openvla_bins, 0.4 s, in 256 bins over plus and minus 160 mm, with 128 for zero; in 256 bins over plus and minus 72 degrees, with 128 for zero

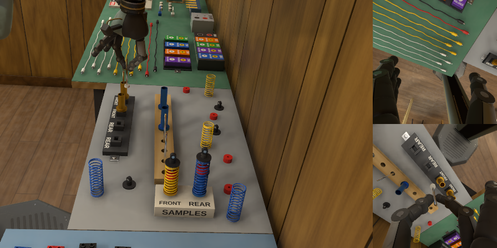R -155 -157 1009, -17 80 58, -84 -42 33, 1, tips 0 -11 145, 23 92 138, 0 8 146, -23 92 138. L -249 -452 1314, -8 83 55, 37 54 -76, 126, tips 0 76 145, 23 -74 147, 0 -74 147, -23 -74 147. Base. Camera 1451, 8 -83 -55

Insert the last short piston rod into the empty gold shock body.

113 131 160 128 128 128 0 128 128 128 128 128 128 128 128 128 128 128 128 128 128 128 128 128 128 255 128 128 128 128 128 128 128 128 128 128 128 128 128 128 128
